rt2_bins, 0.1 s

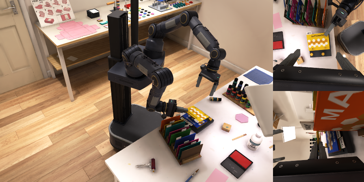R 464 -240 842, 92 36 -13, -8 -16 -98, 3. L 536 -174 997, -7 -33 -94, -80 59 -14, 110. Base. Camera 623 -1262 1826, -35 69 -64, 89 45 0

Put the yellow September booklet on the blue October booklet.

0 128 128 122 128 128 128 255 128 128 128 128 128 128 0 128 128 128
